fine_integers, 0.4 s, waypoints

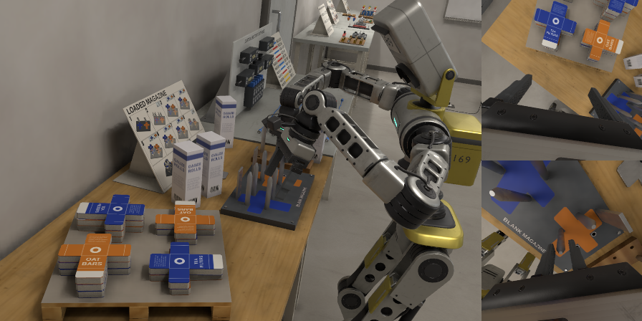R 430 -113 122, 0 0 -100, 80 -60 0, 27. L 417 382 266, 35 13 -93, 34 -94 0, 110. Base. Camera 358 1423 771, 13 -91 -40, -98 -18 9
42993,-11307,12159,28053,14045,6,2721,41663,38225,26552,-29760,-5198,-5780,11000,0,0,0

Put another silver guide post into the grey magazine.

43684,-15656,17755,28123,14083,-34,3621,41657,38231,26557,-29758,-5199,-5778,11000,-8,0,0
